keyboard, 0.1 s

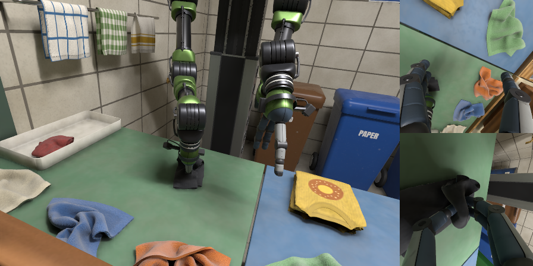R 7 429 691, 8 69 72, 8 -73 68, 9, tips 0 -22 145, 12 4 147, -12 4 147. L 186 261 462, 0 99 -14, -2 -14 -99, 126, tips 0 75 145, 12 -74 147, -12 -74 147. Base. Camera 1273, 4 43 90, 100 -8 0

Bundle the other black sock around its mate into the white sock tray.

R> z13 thumb 0 -1 0 index 0 3 0 middle 0 4 0
